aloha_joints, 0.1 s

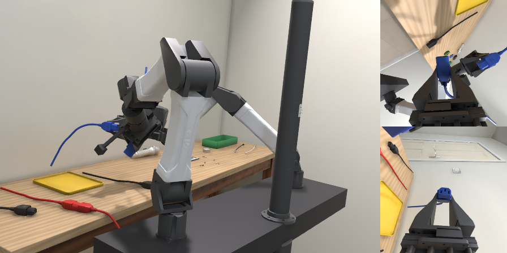R joints 28 52 86 -59 47 102, 520 114 218, 32 94 13, 3 -15 99, 29. L joints 20 -14 133 9 61 -56, 393 125 179, 48 -69 -54, 85 21 48, 29. Camera -497 936 439, 63 -76 -15, -76 -64 7
[0.349, -0.241, 2.327, 0.154, 1.062, -0.979, 0.39, 0.493, 0.907, 1.509, -1.025, 0.825, 1.773, 0.39]

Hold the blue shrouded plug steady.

[0.348, -0.263, 2.414, -0.009, 1.014, -1.159, 0.25, 0.493, 0.907, 1.509, -1.026, 0.825, 1.774, 0.25]
